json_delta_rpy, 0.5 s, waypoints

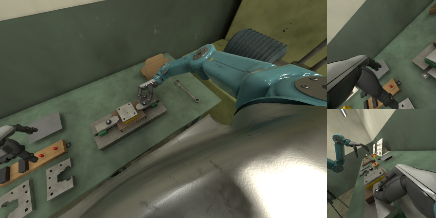R 435 -136 949, -72 58 -38, 63 78 -2, 5, tips 16 31 124, 16 59 125, 7 44 69. L 424 295 1051, 0 0 -100, -100 0 0, 96, tips 15 12 123, 21 -106 124, 4 -106 125. Base. Head -34 59. Camera 96 -37 1442, 42 -28 -86, -55 -83 0

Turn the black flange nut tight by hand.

{"right": {"position": {"x": -1.2, "y": -2.5, "z": 0.1}, "rotation": {"roll": 0.1, "pitch": 0.0, "yaw": -15.3}, "grip": 0.00, "thumb": {"thumb_x": 4.1, "thumb_y": 36.8, "thumb_z": -17.9}, "index": {"index_x": 7.4, "index_y": -36.4, "index_z": -20.9}, "middle": {"middle_x": 0.1, "middle_y": 0.1, "middle_z": -5.3}}, "left": {"position": {"x": -0.1, "y": -0.2, "z": 0.1}}}
